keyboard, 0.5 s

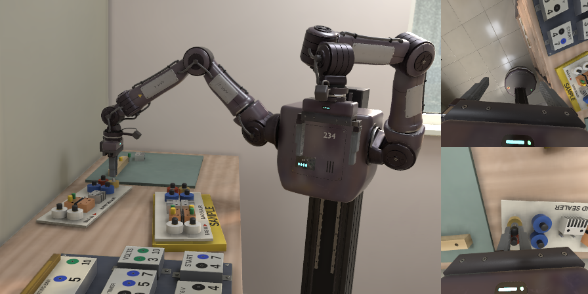R -361 492 1684, 0 100 0, -4 0 -100, 15. L 245 242 1050, 0 100 0, -86 0 51, 110. Base. Camera 560, 1 22 98, 100 -5 0

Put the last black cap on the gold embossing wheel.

R> f11 x4
